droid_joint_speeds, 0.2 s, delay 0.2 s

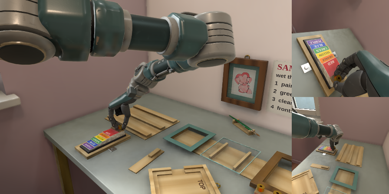R joints 53 77 -79 96 -63 42 114, 455 -315 57, 1 1 -100, 47 88 2, 9, tips 15 34 124, 24 59 125, 6 58 125, -10 42 59, -22 41 53. Torso joints 743. Base. Camera -308 -279 449, 92 -17 -35, -19 -98 -4

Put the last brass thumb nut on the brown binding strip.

[0.00, 0.00, 0.00, 0.00, 0.01, 0.00, -0.01, 0.92, -0.003, -0.025, 0.007, 0.003, 0.012, 0.004, 0.001, 0.019, 0.009, 0.000, 0.000, 0.000, 0.000, 0.000, 0.000, 0.000, 0.000, 0.000, 0.00]
